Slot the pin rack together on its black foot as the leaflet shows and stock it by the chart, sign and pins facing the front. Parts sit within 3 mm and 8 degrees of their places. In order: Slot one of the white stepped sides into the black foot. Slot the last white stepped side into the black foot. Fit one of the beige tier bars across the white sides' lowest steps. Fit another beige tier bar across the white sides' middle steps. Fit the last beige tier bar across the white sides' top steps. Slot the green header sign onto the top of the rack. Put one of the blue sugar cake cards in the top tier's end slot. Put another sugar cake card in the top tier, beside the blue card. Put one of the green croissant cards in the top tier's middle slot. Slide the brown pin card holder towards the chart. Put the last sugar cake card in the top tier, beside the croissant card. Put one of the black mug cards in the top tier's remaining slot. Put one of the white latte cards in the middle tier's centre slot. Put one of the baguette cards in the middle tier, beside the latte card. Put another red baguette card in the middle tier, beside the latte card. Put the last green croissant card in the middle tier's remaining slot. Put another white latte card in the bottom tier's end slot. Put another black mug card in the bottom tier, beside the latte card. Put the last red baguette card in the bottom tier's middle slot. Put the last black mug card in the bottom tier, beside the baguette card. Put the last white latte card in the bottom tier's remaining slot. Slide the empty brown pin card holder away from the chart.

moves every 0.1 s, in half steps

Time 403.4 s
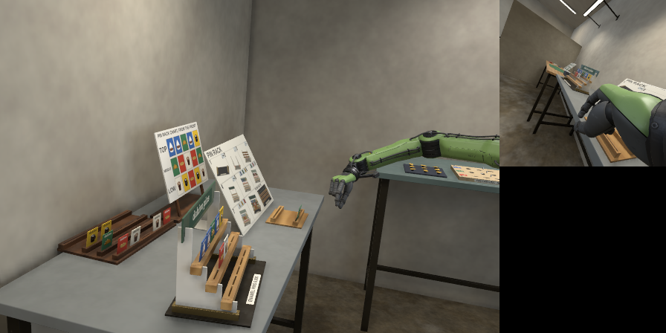C513 R589620632474586456436450441000t520541624i521567626m505535576r491533567e681565666

R448506487505530522500
R452504488504530520500
R455502489506530519500
R457500490508532518500
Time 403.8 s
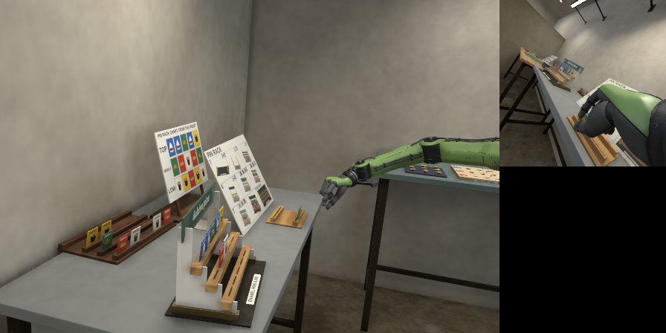C513 R578620630453582468432443454000t520541624i521567626m505535576r491533567e683571666

R462498493507532517500
R465494496505532515500
R470492497505532515500
R472492496504534513500
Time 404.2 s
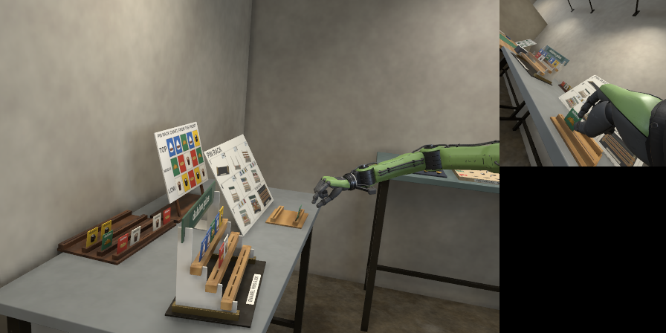C513 R570619630438577484429437469000t520541624i521567626m505535576r491533567e684578666

R476492497504534511500
R480492498502534508500
R482490497502536506500
R482490497501536502500
